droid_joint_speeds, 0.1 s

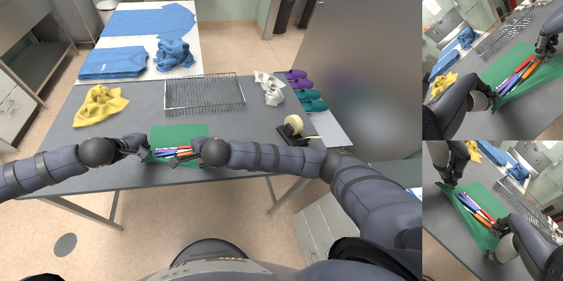R joints 47 25 -77 117 18 -85 71, 444 4 877, 0 4 -100, 98 21 1, 37, tips 15 21 124, 21 73 126, 4 72 125, -13 73 122, -27 74 109. L joints 55 61 -81 123 31 -56 66, 474 186 889, 2 -9 -100, -98 21 -4, 0, tips 13 -47 124, 22 -50 126, 3 -48 126, -12 -47 122, -28 -49 109. Torso joints 736. Base. Head -6 54. Camera 123 -7 1437, 58 -6 -81, -10 -99 0

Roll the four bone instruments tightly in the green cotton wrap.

[-0.06, 0.00, -0.03, -0.10, -0.07, 0.11, -0.01, 0.62, 0.000, 0.000, 0.000, 0.000, 0.000, 0.000, 0.000, 0.000, 0.000, 0.000, 0.000, 0.000, 0.000, 0.000, 0.000, 0.00, 0.00, 0.00, 0.00, 0.00, 0.01, 0.00, 1.00, 0.000, 0.000, 0.000, 0.000, 0.000, 0.000, 0.000, 0.000, 0.000, 0.000, 0.000, 0.000, 0.000, 0.000, 0.000, 0.000, 0.000, 0.000, 0.00, 0.00, 0.00]
